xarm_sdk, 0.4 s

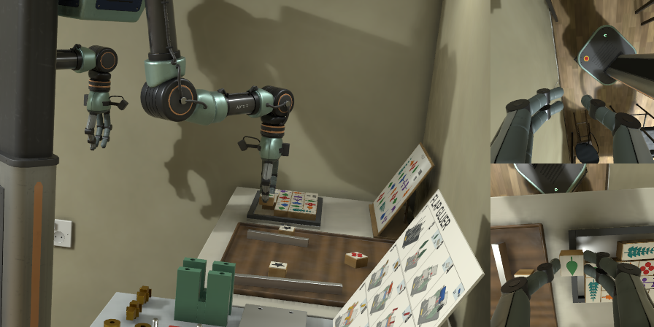R 427 -257 76, 0 0 -100, 73 68 0, 31, tips 0 -25 145, 12 23 146, -12 23 146. L 221 230 118, 0 0 -100, -82 -58 0, 25, tips 0 22 145, 12 -21 146, -12 -21 146. Base. Camera -864 -1630 560, 65 73 -21, 76 -64 9
right.set_servo_cartesian([426.6, -257.3, 76.1, -179.8, 0.0, 132.9])
right.set_gripper_position(209)
right.move_thumb(0.0, -24.8, 145.3)
right.move_index(11.5, 23.4, 146.3)
right.move_middle(-11.5, 23.3, 146.5)
left.set_servo_cartesian([220.6, 229.9, 118.2, 180.0, 0.3, -54.9])
left.set_gripper_position(172)
left.move_thumb(0.0, 22.0, 145.4)
left.move_index(11.5, -20.6, 146.3)
left.move_middle(-11.5, -20.6, 146.3)
base.move(0.0, 0.0, 0.0)

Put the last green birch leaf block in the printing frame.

right.set_servo_cartesian([461.2, -220.1, 62.0, -179.9, 0.1, 133.0])
right.set_gripper_position(108)
right.move_thumb(0.0, -16.8, 143.3)
right.move_index(11.5, 17.4, 144.3)
right.move_middle(-11.5, 16.2, 144.5)
left.set_servo_cartesian([220.5, 229.8, 118.2, 180.0, 0.3, -54.9])
left.set_gripper_position(175)
left.move_thumb(0.0, 22.8, 144.9)
left.move_index(11.5, -20.7, 146.2)
left.move_middle(-11.5, -20.7, 146.2)
base.move(0.1, 0.1, 0.0)
